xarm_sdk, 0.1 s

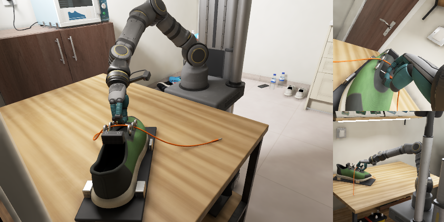R 611 141 894, 23 32 -92, 77 53 37, 0, tips 15 32 90, 16 46 91, 5 37 56. Base. Camera 893 537 1193, -66 -57 -48, -64 77 -4
arm.set_servo_cartesian([610.9, 140.6, 893.5, 158.0, -7.3, 127.4])
arm.set_gripper_position(0)
arm.move_thumb(14.8, 31.8, 90.1)
arm.move_index(15.6, 45.9, 91.3)
arm.move_middle(5.5, 36.9, 55.7)
base.move(0.0, 0.0, 0.0)

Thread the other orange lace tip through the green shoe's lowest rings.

arm.set_servo_cartesian([609.7, 142.2, 893.7, 158.1, -7.4, 127.3])
arm.move_thumb(15.0, 33.6, 89.2)
arm.move_index(16.0, 44.6, 90.6)
arm.move_middle(5.5, 37.0, 56.7)
base.move(-0.1, 0.2, 0.0)
